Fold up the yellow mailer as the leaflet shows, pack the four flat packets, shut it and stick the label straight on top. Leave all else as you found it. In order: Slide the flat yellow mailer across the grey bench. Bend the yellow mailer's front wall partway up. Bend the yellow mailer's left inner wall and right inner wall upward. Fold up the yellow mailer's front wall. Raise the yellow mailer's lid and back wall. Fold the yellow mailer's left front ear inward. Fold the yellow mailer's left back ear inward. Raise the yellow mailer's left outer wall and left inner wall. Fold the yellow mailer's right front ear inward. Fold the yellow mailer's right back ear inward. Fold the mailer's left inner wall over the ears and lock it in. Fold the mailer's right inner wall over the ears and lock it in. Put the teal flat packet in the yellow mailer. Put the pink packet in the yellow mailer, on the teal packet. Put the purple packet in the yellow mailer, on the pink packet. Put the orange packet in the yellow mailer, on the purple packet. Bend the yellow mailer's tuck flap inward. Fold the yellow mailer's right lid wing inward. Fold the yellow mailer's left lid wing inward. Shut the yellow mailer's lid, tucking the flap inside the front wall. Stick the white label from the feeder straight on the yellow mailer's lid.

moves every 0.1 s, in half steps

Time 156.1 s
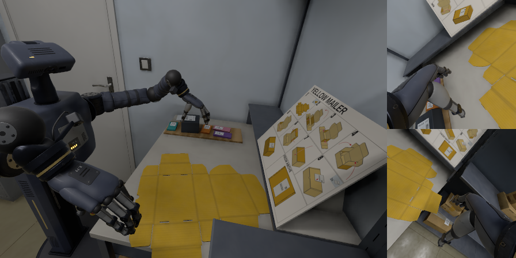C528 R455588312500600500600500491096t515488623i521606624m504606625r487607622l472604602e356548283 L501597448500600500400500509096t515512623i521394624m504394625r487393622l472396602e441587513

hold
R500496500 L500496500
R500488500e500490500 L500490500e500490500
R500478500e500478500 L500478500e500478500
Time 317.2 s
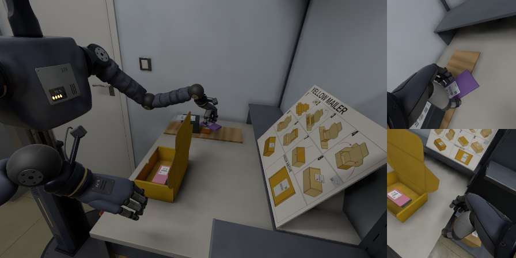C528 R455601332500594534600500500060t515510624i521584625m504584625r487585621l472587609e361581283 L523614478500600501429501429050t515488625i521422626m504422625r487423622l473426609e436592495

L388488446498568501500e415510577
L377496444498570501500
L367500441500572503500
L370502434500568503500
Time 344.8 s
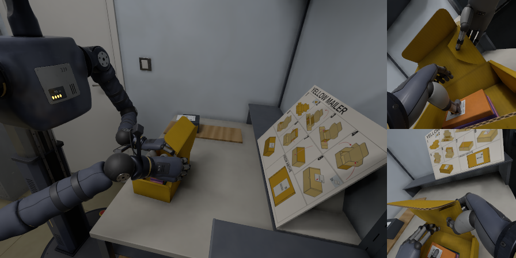C528 R485603378516550585598503479008t516539621i521560624m504563623r487562621l473564610e383601310 L477623401565575486427566516062t515491621i521415625m504414625r487415622l473413609e408608490

Rt501509497i500493498m500497500
Rt501510497m500497500r500498500l500498500
Rt501511496i500492497m500497499r500497500l500497500
Ri500491498
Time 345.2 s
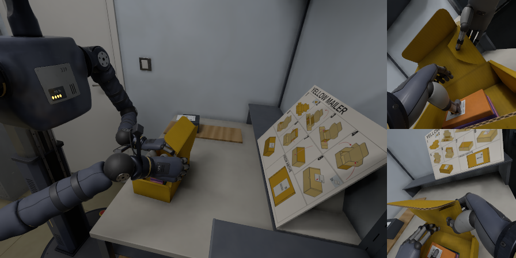C528 R485603378516550585598503479005t516540622i521560624m504559623r487559621l473561610e383601310 L477623401565575486427566516062t515491621i521415625m504414625r487415622l473413609e408608490

hold
Rt500511496m500498500
Rt500512496i499490497r500499500l500499500
Rt500513496m500498500
Rt500514495i499490496m500497499r500498500l500498500
R503502500501502502500i499489496
R503502498502504506500
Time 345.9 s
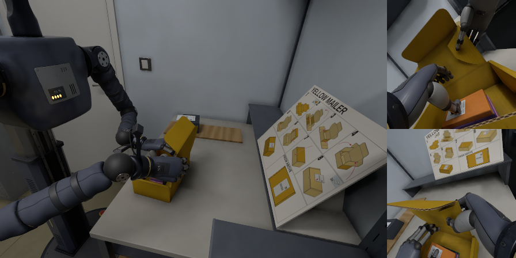C528 R485602378517550585598503479004t515540622i521559625m504558624r487557621l473558610e383601310 L477623401565575486427566516062t515491621i521415625m504414625r487415622l473413609e408608490

R502504493503506510500t500507498i500494499m500499500
R501504492503508510500t501500500i501500500m500501500r500500499l500501500
R499504488503508510500t500499500i500502500m500502500r500502500l500503500
R495502486502506509500t500498500i500504500m500503500r500503500l500504500
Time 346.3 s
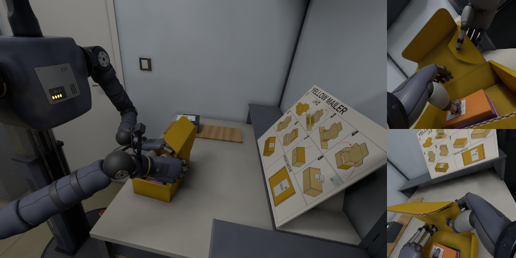C528 R485603377518550585596510474007t516538623i521560625m504559624r487558621l473559610e383602311 L477623401565575486427566516062t516491621i521415625m504414625r487415622l473413609e408608490

R491500487t499501499i500501500m500500499r501500500l500501500
R486498488t499501499i500501500m500501500r500500499l500501500
R483498487t499492500i500508500m500508501r500508500l500511500
R484498485t500488500i500508500m500511501r500509499
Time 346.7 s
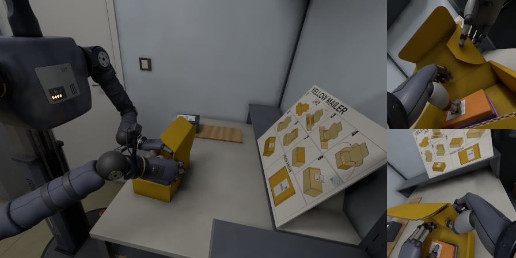C528 R482602374518550585595513473016t515533623i521564625m504563624r487563622l473564610e380602309 L477623401565575486427566516062t516491621i521415625m504414625r487415622l473413609e408608490

R486500478t500487501i500507501r500510499
R493500473t500487500i500505500m500505500r500508500l500507499
R496500468t501487500i500507500m500505500r500508501l500507500
R496500464t501494500r500505501
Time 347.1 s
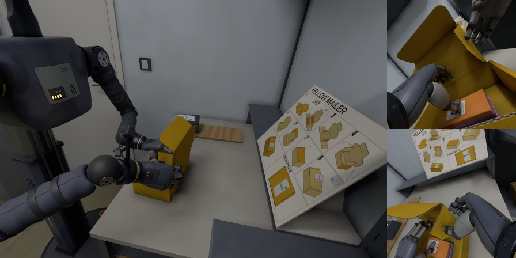C528 R480602369518550585595513473042t515516624i521573625m504573625r487575621l473576609e376600305 L477623401565575486427566516062t516491621i521415625m504414625r487415622l473413609e408608490

R488502449t500500501r500502500
R477504432t500503500
R467506438t500505500i500499500 L498510501501500504500
R458506464497500500500t500502500i500499500 L495504504502500509500
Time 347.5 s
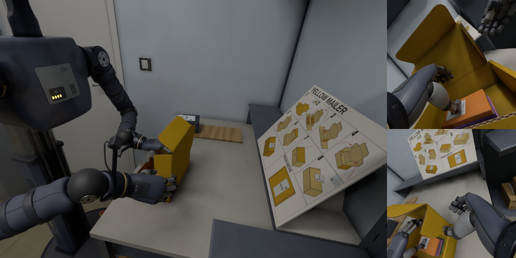C528 R475603356518550585595513472045t515517624i521576625m504576625r487577622l473579610e368595297 L477623401564576486426565516061t516491621i521415625m504414625r487415622l473413609e408608491

R439512498489498495500r500496500l500496500 L482488513504502519500t500504503i500501500m500501500r500501500l500501500
R411520528480498490500t500506500i500497500m500498500 L463466527510506537500t499501503e518486521
R391524548472498486500t500503500r500497500l500499500 L458452538513508548500t498496502i500502500m500502500r500502500l500502500e534480522
R389526554468500484500t500504500i500496500m500496500r500496500l500497500 L470454540513508548500t499497501m500502500e541478515
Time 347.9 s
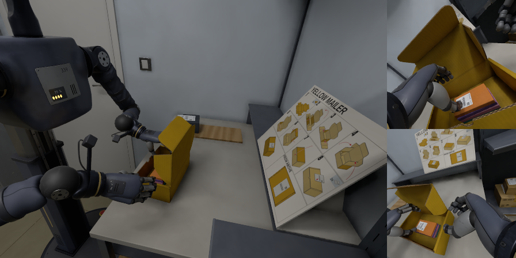C528 R457607360521560577596502472038t515521624i521573625m504574625r487573622l473575610e352594295 L470618406543590489413544522063t516493624i521416625m504415625r487416622l473414609e412606494

R416524554469500485500t500503500i500496500m500496500r500496500 L491468556508508541500t499501500m500501500r500504500l499503500e534468537
R456518552473500487500t500504500i500496500m500496500 L517484584499506536500t500492500i500506500m500503500e520442585
R494514566477502492500i500498500m500500501r500499500l500498500 L536494613490506530500t500496500i500503500m500503500r500503500l500503500e499408627
R519510593481502494500t500510498i500495499m500498500 L544496631480506527500t500495500i500505500m500505500r500504500l500504500
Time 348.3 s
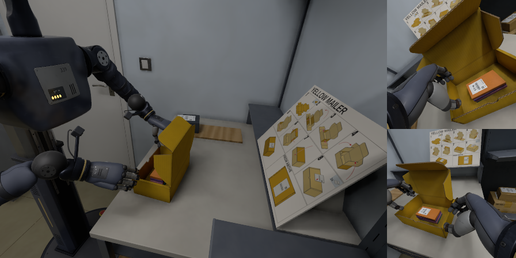C528 R446612371528572564595488472030t515525624i521569625m504570625r488569621l473572610e342602308 L471614423517598487406520527054t515488624i521421625m504418625r487419622l472417609e416593511

R531504609484502495500t500499500i500501500m500500501r500502500l500500499 L546496630476506528500t500495500i500504500m500505500r500505500l500505500
R532502611482502496500m500499500l500501500 L543492610471504529500m500505500
R530502592478504494500t500492501i500505501m500502500r500503500l500503500 L544488577469502528500t500496500e500358567
R529504556471506491500e544520570 L550486545465502526500t500495500i500503500e514404532
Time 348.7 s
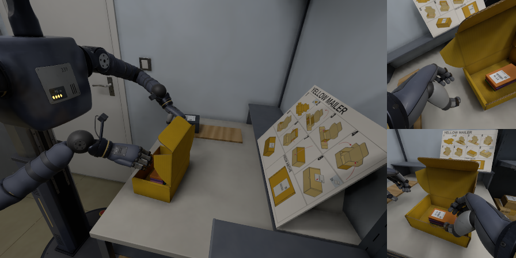C528 R452612392531578554594481473030t515525624i521569625m504570626r487571622l473573609e353615334 L479613445498595470404507528045t515484624i521424625m504424625r487424622l472422609e413561535

R528504531466506488500t500498500e548510532 L557486527463500527500t499500500i500501500
R535504521459510485500t500496500i500503500m500504500r500503500l500503500e551506532 L565486521459498528500t500499500e515522489
R546502516451516481500i500503500e549504550 L573484516452496530500i500499500e513570471
R551504515449520481500t500495500i500504500m500504500r500504500l500504500e545502554 L570486511451496528500
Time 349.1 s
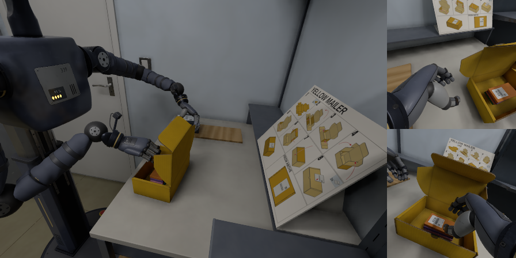C528 R459613398543586528590464474038t515520624i521573626m504574625r487574622l473576609e363616344 L492609450480580444404495527042t515482624i521426625m504425625r487424622l472422609e416563533

R549512509453520480500t500497500i500503500 L561488505456496525500
R546522498463518480500t500497500i500504500m500503500r500504500l500504500 L546490501469496518500
R538538492471514481500 L522494499484498509500
R531546492478510484500t500498500i500502500m500503500
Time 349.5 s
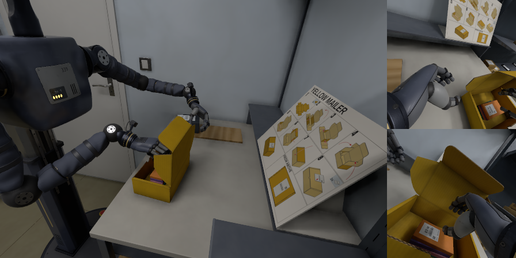C528 R472618397558581491578442477047t515516624i521578626m504578625r487579622l473581609e370616351 L503605450470557423405487527042t515482624i521425625m504425625r487424622l472422609e421574525

R524544495485508486500t500498500r500501500
R518536497490506490500i500501500m500501500
L500500500
R505512496
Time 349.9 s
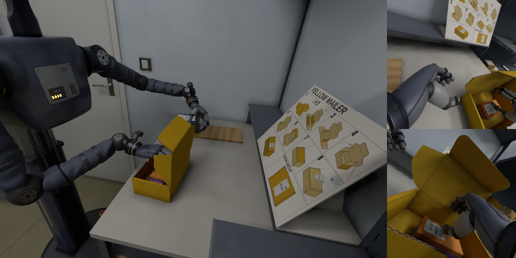C528 R475624397563575482572434479045t515520623i521579626m504579625r487579622l473581609e371616352 L503605451471557423405488527042t515482624i521425625m504425625r487424622l472422609e420574525

R504510495500500500500t500492501
Rt500491501
Rt500489502
Rt500488502
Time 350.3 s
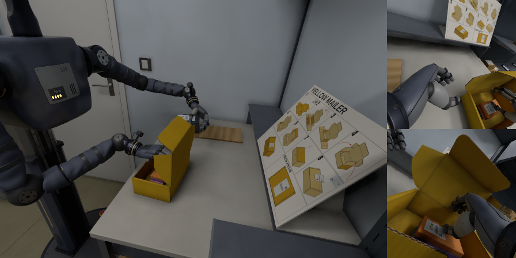C528 R476624397564575482572434479044t515520624i521579626m504579625r487579622l473581609e371616352 L503605450471557423405487527042t515482624i521425625m504425625r487424622l472422609e420574525

Rt500487501
Rt500486501
Rt500486500
R503512498t499482500i500503500m500502500r500503500l500503500 L511502495497500500500t500501500i500499500m500499500r500499500l500499500
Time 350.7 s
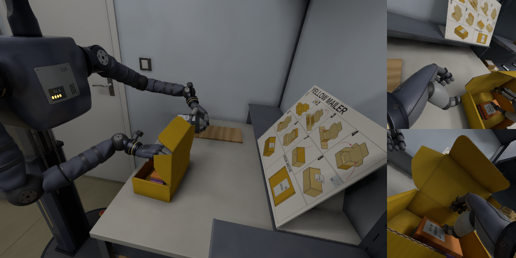C528 R475624397564575482572434479046t515519624i521579626m504579625r487579622l473581609e371616352 L503605450471557423405488527042t515482624i521425625m504425625r487424622l472422609e420574525

Rt499481500 L536498478492500496500
R502510499t500478499i500504500m500504500r500504500l500504500 L557494463488500494500t500502500i500498500m500498500r500498500l500498500
R503508500t500475499i500503500m500504500r500504500l500503500 L560494453487500492500
Rt500474498i500503500l500503500 L545496447488500494500
